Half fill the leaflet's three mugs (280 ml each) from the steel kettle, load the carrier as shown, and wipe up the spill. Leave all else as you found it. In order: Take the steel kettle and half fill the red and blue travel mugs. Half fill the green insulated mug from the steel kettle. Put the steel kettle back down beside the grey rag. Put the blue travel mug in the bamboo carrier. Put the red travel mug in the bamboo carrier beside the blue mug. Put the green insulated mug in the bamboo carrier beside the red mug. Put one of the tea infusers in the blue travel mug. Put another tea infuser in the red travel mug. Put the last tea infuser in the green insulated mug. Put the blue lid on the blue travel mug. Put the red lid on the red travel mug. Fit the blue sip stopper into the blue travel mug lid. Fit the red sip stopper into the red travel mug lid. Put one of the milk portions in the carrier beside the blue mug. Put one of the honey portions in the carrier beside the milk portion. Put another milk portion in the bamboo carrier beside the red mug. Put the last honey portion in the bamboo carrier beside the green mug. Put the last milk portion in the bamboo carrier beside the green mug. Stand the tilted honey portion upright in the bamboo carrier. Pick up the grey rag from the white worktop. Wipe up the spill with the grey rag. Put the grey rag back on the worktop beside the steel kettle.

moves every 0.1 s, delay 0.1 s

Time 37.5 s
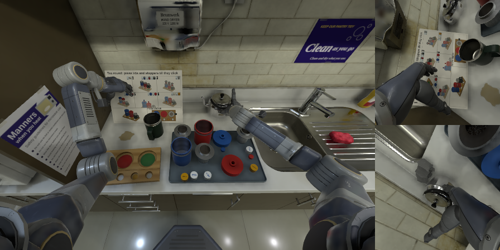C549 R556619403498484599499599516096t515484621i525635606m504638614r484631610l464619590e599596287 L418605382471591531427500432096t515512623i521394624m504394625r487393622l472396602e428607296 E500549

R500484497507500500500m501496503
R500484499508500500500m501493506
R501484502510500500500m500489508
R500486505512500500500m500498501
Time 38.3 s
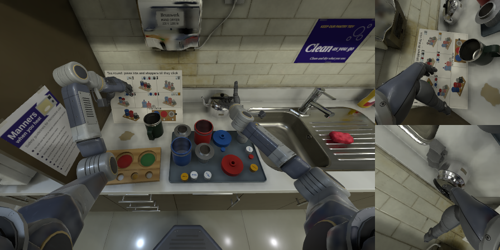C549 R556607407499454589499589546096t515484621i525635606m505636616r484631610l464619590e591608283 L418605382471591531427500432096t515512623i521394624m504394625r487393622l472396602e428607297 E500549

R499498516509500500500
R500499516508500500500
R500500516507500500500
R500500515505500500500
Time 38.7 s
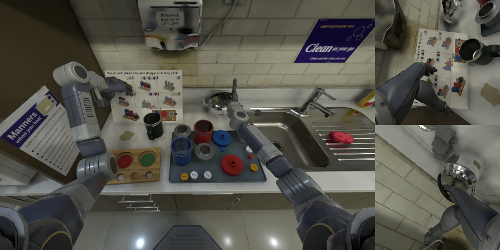C549 R556607414499445583499583555096t515484621i525635606m505636616r484631610l464620590e583612284 L418605382471591531427500432096t515512623i521394624m504394625r487393622l472396602e428607296 E500549

R499500514503500500500
R499499513503500500500
R499499513503500500500m499502499
R500499512m498503498
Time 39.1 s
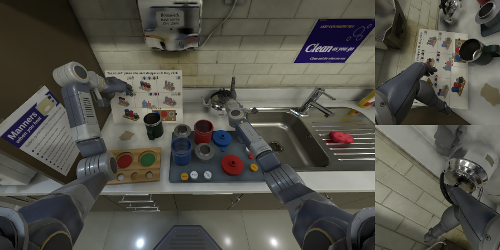C549 R556607421499440580499580560096t515484621i525635606m505635617r484631610l464620590e573612290 L418605382471590531427500432096t515512623i521394624m504394625r487393622l472396602e428607297 E500549

R500500510501500500500m497504497
R499500507501500500500m497504496
Rm498505496
hold
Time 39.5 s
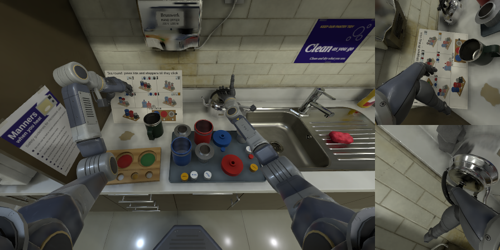C549 R556606425499439579499579561096t515484621i525635606m503637615r484631610l464620590e573609294 L418605383471591531427500432096t515512623i521394624m504394625r487393622l472396602e428607297 E500549

Rm500504497
Rm502502498 L500499499
Ri499490508m501486508r502484509l504493506
Ri498492507m501485508r502482510l506492507
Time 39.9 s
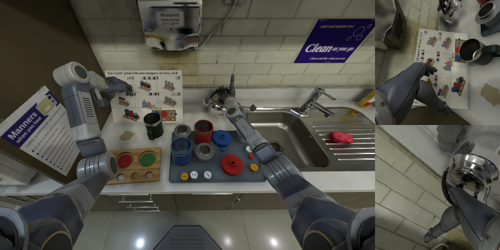C549 R556606425499439579499579561096t515484621i525635606m504637615r484631610l464619590e573609294 L418605383471591531427500432096t515512623i521394624m504394625r487393622l472396602e428607297 E500549

Ri498484511r501482509l503492507
Ri499483509r499481506l499485509
Ri502482509r496480505l495484509
Ri504481507r497480504l495483508
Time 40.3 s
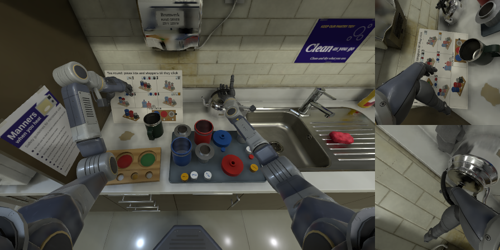C549 R556607425499439579499579561096t515484621i523613620m504623623r485602623l466602603e573609293 L418605382471591531427500432096t515512623i521394624m504394625r487393622l472396602e428607296 E500549

Ri504481505r499480502l497483506
Ri503481504r502481500l498482505
Ri502480502m500497501r502481499l498482504
Ri502480501m500494502r502481497l499482502
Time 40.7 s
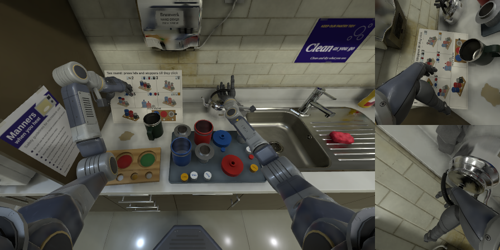C549 R555608424498439579500579561096t515484621i527591626m505622623r484578624l463584609e573609293 L418605382471591531427500432096t515512623i521394624m504394625r487393622l472396602e428607296 E500549

R501494498i501480499m500492502r502482496l501482501
Ri499481498m500493502r503482495l503483500
Ri497482497m500495501r503483493l504485499
Ri496482495r502484492l506486497
